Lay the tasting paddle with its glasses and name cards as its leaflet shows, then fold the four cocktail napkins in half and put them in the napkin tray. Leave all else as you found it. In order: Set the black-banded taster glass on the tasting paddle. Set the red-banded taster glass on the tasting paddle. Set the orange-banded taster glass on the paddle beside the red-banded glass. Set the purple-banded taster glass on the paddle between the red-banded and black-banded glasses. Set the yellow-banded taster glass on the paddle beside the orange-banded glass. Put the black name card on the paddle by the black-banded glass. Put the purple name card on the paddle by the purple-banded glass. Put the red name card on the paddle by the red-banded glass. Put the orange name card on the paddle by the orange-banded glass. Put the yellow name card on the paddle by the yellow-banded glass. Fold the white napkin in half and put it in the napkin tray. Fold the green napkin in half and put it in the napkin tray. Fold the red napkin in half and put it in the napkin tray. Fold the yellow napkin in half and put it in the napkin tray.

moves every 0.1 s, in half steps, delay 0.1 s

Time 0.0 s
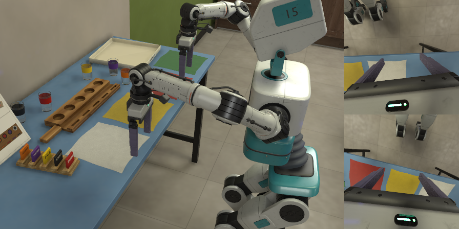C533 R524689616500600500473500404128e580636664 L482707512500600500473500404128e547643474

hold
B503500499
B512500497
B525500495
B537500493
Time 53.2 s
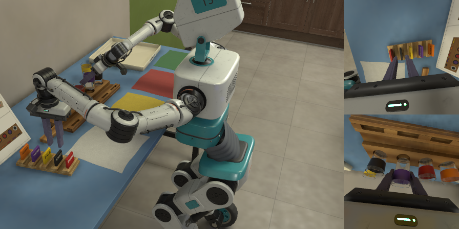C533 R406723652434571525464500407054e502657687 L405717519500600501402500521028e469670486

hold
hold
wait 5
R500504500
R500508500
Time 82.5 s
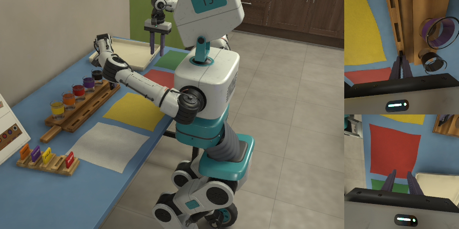C533 R491708703499600500407499536040e563653723 L439734662509597524407500536024e454667574

hold
hold
hold
L498478499
L499454496
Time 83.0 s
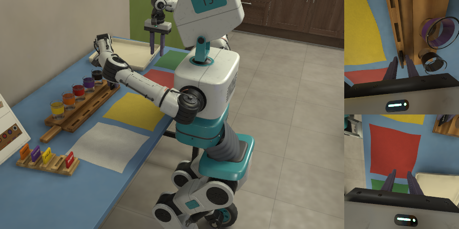C533 R491708703500600500407499535040e563653723 L439732662509597524407500536028e454666574

L499442491e508470494
L496446486e507470492
L493464477497500501500
L489482469497498501500
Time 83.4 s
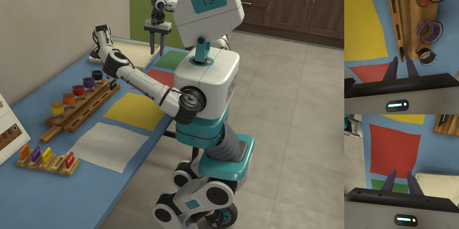C533 R491708703500600500407499536040e563653723 L438722660509597524407500536028e455662573

L486490460496498501500
L482490452496498501500
L481490443497498501500
L478492434497498501500e489482444
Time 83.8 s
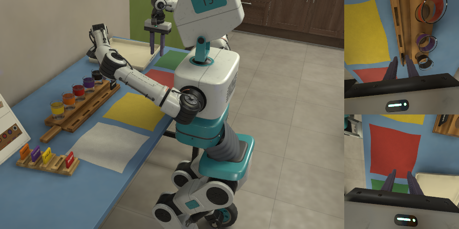C533 R491708703499600500407499535040e563653723 L435720651508597522406500535028e453659566

L475492429496498501500
L472494424496498501500
L470496419496498501500
L469496414496498501500e494496435
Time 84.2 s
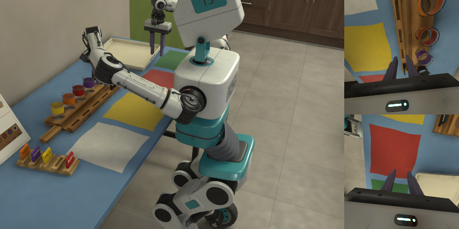C533 R491708703499600500407499536040e563653723 L428718632506598519406499533028e450657549

L469494414496498501500e498494436
L467496413496498501500e500500437
L468498412496498501500e502504437
L467498413496498501500e505502441
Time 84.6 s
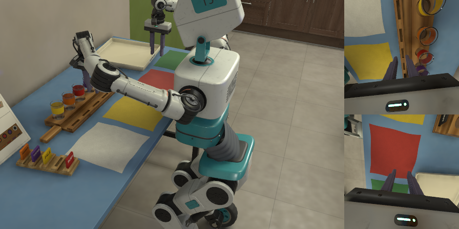C533 R491708703500600500407499536040e563653723 L421717613505598517405500532028e450657534

L467498415496498501500e507502446
L468500418496498501500e508504450
L471500423496498501500
L472500425496498501500
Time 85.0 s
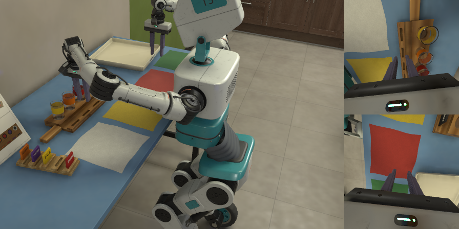C533 R491708702499600500407499535040e563653723 L414717595504599515405500530028e452658522

L470500425
L468500424498498499500
L466500424500496500500e513506460
L465502421
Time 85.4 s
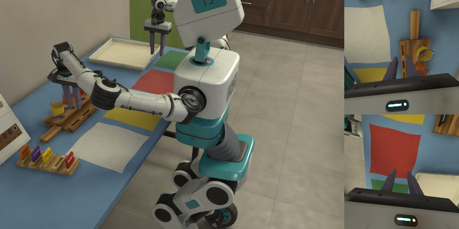C533 R491708703499600500407499535040e563653723 L407717579504599514404500528028e454660513

L464502419
L462502418498498499500
L464502419
L464502419499498502500e507506479
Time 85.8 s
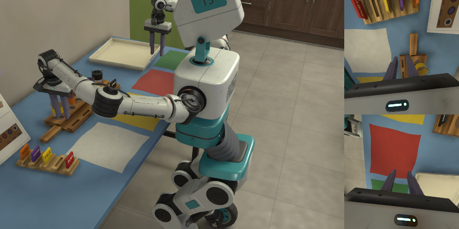C533 R491708703499600500407499536040e563653723 L399717561504599514404500527028e455663507

L463504420499496502500e508504482
L464504425e503506491
L467506428e499506496
L468504431500498500500
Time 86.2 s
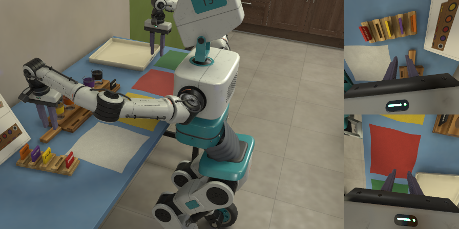C533 R491708702499600500407499536040e563653723 L393718546504599514403500526028e457664504

L469504435
L473506441497498501500
L476508450497498501500
L481508456500496500500
